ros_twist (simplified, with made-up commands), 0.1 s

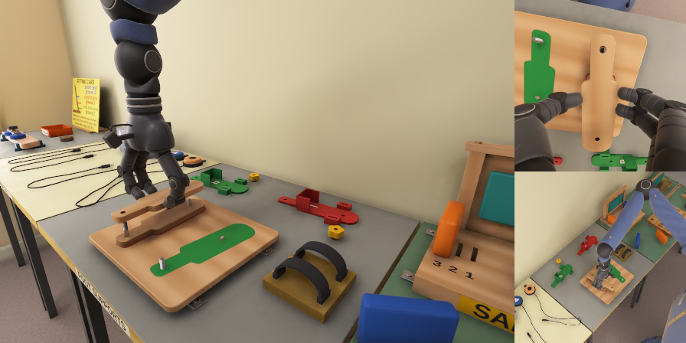R 624 -164 861, 0 0 -100, 23 97 0, 52, tips 0 -39 163, 15 36 163, -15 36 163. Camera 204 -547 1112, 88 34 -34, 36 -93 0

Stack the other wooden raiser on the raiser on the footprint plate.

twist: {linear: {x: 0.000, y: -0.005, z: -0.024}, angular: {x: 0.01, y: -0.03, z: 0.00}}
gripper: {position: 0.037}
thumb: {thumb_x: 0.000, thumb_y: 0.000, thumb_z: 0.000}
index: {index_x: 0.000, index_y: 0.000, index_z: 0.000}
middle: {middle_x: 0.000, middle_y: 0.000, middle_z: 0.000}
